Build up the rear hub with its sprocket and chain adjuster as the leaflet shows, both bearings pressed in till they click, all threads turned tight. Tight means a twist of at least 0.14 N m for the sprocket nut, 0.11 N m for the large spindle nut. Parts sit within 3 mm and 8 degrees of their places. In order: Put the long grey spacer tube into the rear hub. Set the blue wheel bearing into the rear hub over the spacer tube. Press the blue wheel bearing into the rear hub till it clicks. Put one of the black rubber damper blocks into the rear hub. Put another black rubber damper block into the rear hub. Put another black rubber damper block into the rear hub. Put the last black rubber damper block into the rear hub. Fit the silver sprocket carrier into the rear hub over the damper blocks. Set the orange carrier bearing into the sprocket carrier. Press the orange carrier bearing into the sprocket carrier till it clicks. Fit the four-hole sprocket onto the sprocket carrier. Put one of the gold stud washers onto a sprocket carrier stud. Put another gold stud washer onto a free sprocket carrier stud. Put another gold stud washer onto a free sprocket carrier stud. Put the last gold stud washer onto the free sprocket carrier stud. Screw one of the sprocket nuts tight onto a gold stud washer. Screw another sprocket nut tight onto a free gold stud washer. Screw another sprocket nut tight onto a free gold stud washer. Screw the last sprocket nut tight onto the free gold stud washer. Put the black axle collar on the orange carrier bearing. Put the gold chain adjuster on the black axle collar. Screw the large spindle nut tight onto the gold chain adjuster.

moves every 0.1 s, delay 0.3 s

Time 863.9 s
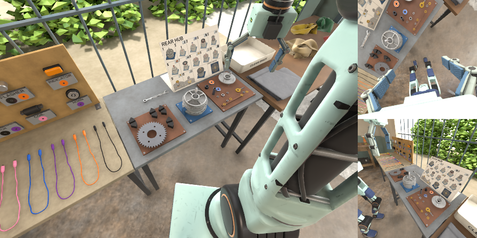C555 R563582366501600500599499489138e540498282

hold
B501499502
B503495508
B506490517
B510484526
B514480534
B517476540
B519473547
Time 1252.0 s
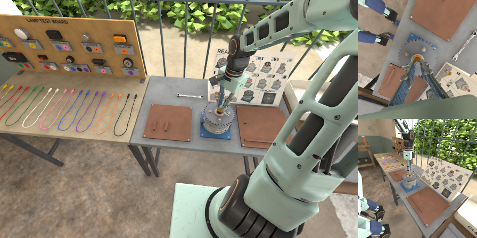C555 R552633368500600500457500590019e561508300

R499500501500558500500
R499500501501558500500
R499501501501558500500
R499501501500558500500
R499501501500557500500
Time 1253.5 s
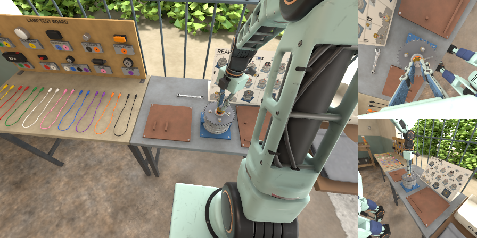C555 R553633368500600500535500406019e540506302

R498502500500558500500
R498502500499558500500
R498502500499558500500
R498502500500557500500
R498502500500558500500
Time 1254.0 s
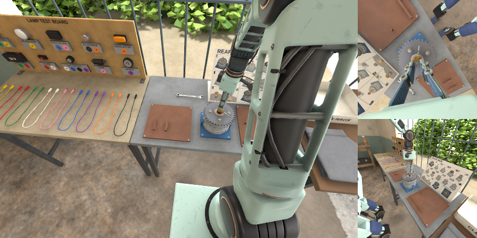C555 R553633368500600500442500418019e535506303

R497502500499554500500
R497502500499533500500
R498502500500512500500
hold
hold
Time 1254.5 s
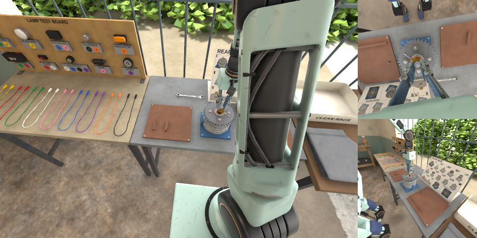C555 R553633368501600500400501508019e526508304

R500500500500500500500
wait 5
R500500500500500500500
hold
R500500500500500500510
hold
hold
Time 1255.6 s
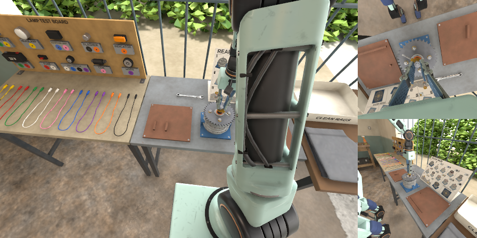C555 R553633368501600500401501511019e526508304

hold
hold
R499501500500484501500
R498502500500459501500
R499501500500444500500
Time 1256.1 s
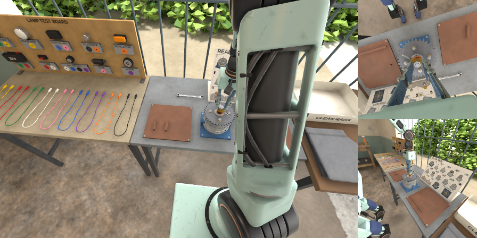C555 R553633368501600501401501511029e526508304

R500500500500440500500
R500500500501439500500
R500500500501440500500
R500500500500441500500
R500500500500440500500
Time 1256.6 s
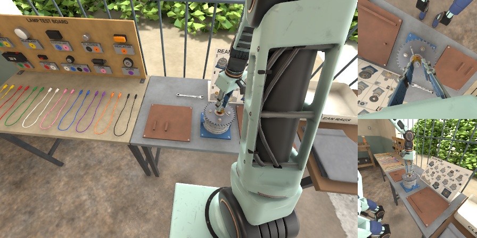C555 R552634368500600500434500425029e533507303

R500500500500440500500
R500499500500440500500
R500499501500440500500
R500500500500440500500
R501500500500440501500
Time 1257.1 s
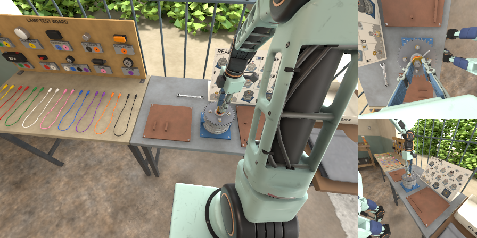C555 R552634368500600500539500408029e540506302

R501500500500440501500
R500500500500440500500
R500500500500441500500
R500500500500440500500
R501500500500440500500
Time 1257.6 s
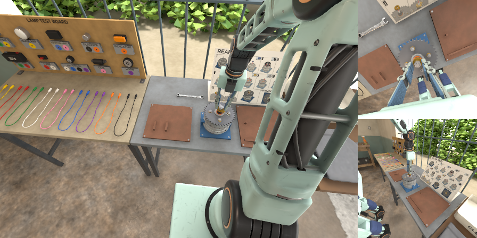C555 R552634368500600500600500495029e547506301

R500500500500440500500
R500500500500441500500
R500500500500440500500e517502498
R500501499500439500500
R501501499500440500500
